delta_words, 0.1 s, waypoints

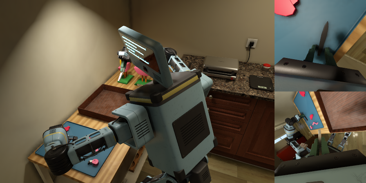R -127 642 1217, -23 76 -61, 48 63 61, 9. L -477 983 766, 0 100 1, -15 1 -99, 32. Base. Camera 1010, -2 56 83, 100 3 0

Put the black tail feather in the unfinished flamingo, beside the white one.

R right 0 ccw 1 close 9 L down 6 tipaway 0 B500500500
